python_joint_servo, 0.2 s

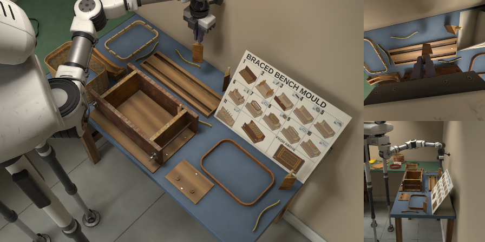R joints -63 101 89 79 -100 -92 -39, 787 235 234, 1 0 -100, 39 -92 0, 8. Torso joints 685. Base. Camera 286 -673 1264, 23 49 -84, 90 -43 -1
arm.servo_j([-1.106, 1.763, 1.561, 1.381, -1.753, -1.607, -0.685])
arm.gripper.move(0.008)
torso.move(0.685)
base.move(0.000, 0.000, 0.000)

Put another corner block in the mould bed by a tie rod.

arm.servo_j([-1.277, 1.794, 1.514, 1.609, -1.790, -1.609, -0.809])
arm.gripper.move(0.000)
